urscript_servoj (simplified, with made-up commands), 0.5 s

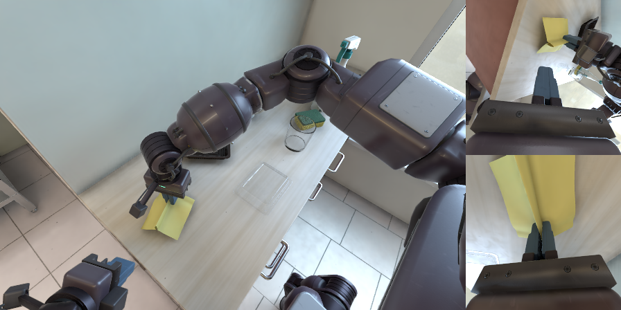R joints 116 26 -96 81 -79 70 -43, 645 98 902, -2 1 -100, 87 50 -1, 3. L joints 63 106 -55 133 109 -26 66, 541 270 987, 36 -61 -70, 35 -61 71, 0. Torso joints 157. Camera 353 229 1441, 41 -50 -76, -71 -70 8
right: servoj([2.0232, 0.4584, -1.6778, 1.4202, -1.3781, 1.2201, -0.7539])
right: rq_move(247)
left: servoj([1.1020, 1.8418, -0.9657, 2.3267, 1.9096, -0.4531, 1.1441])
left: rq_move(255)
set_torso([0.157])

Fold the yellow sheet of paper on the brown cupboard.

right: servoj([1.9804, 0.4695, -1.6048, 1.3642, -1.1939, 1.2772, -0.6099])
right: rq_move(240)
left: servoj([1.0988, 1.8356, -0.9689, 2.3221, 1.9075, -0.4543, 1.1429])
